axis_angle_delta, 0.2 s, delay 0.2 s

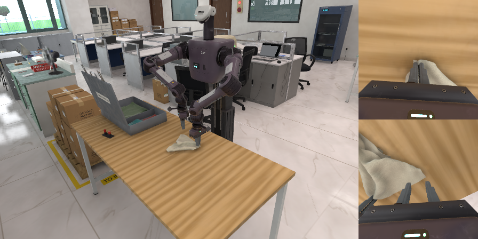R 298 -21 886, 0 0 -100, -50 -86 0, 35. L 326 165 832, -1 0 -100, 100 1 -1, 3. Base. Camera 1232 1124 1674, -56 -70 -44, -77 64 -5

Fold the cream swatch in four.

right position: -0.2 0.7 -2.0; rotation: -0.01 0.01 1.00 15.1
left position: 0.0 0.0 0.0; rotation: 0.16 -0.04 -0.99 0.1; gripper: 0.0
base: 0.0 0.0 0.0
